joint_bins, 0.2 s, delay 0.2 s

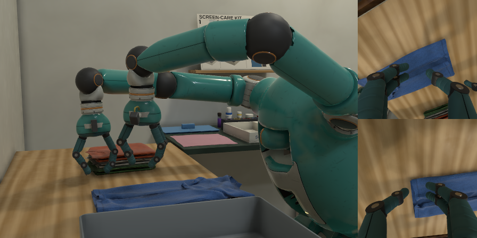R joints 122 35 -76 48 100 -93 -138, 650 -62 74, -5 9 -99, -100 2 5, 34, tips 0 -26 145, 12 25 147, -12 25 147. L joints 143 52 -105 85 -59 76 26, 557 80 124, -1 -6 -100, 88 -47 2, 34, tips 0 26 145, 12 -25 146, -12 -25 147. Torso joints 351. Base. Camera 754 993 357, -30 -94 -14, -95 30 0

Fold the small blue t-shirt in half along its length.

127 126 129 125 128 130 125 68 128 128 128 128 128 128 128 128 128 121 118 127 105 131 131 131 69 128 128 128 128 128 128 128 128 128 128 128 128 128
